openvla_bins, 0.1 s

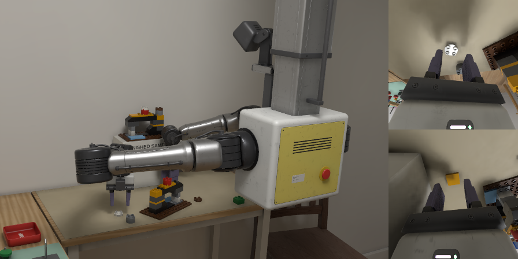R -100 192 2002, -4 97 24, 66 21 -73, 44. L -263 253 1744, -5 97 24, 99 1 16, 43. Base. Camera 734, 5 -97 -24

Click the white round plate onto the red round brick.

127 129 128 128 128 128 118 128 128 128 128 128 128 117 128 128 128
